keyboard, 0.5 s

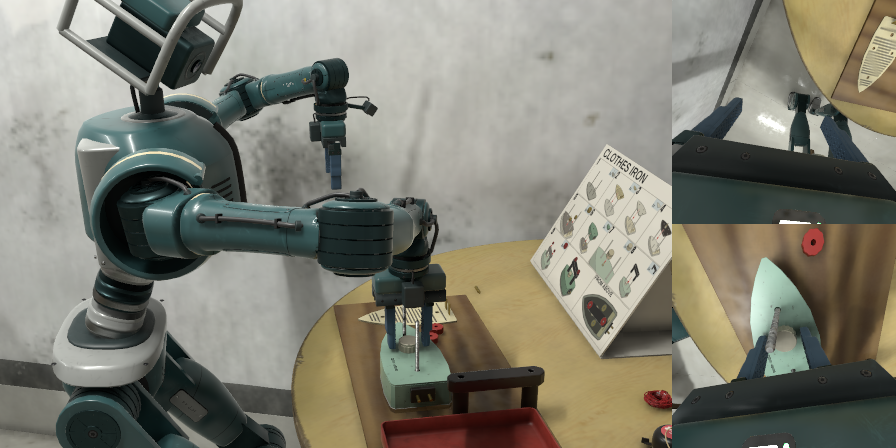R 96 611 1105, 0 100 0, 99 0 11, 45. L -22 458 1538, 0 100 1, 10 1 -99, 110. Base. Camera 1467, -1 35 94, 100 4 0

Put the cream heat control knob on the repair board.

R> r1 x43
